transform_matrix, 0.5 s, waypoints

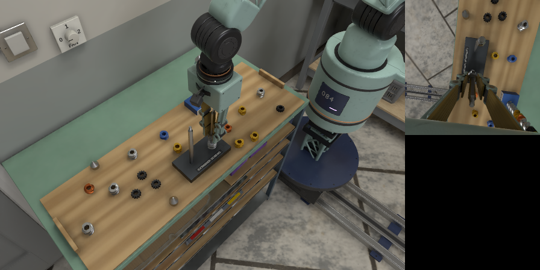R 721 -122 106, -1 0 -100, 0 -100 0, 28. Camera 1145 269 858, -42 -43 -80, -72 69 0
matrix: 1.000 0.003 -0.007 0.721 0.003 -1.000 0.004 -0.122 -0.007 -0.004 -1.000 0.106; gripper: 0.028

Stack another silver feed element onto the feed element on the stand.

matrix: 1.000 0.008 -0.002 0.721 0.008 -1.000 0.001 -0.122 -0.002 -0.001 -1.000 0.081; gripper: 0.042
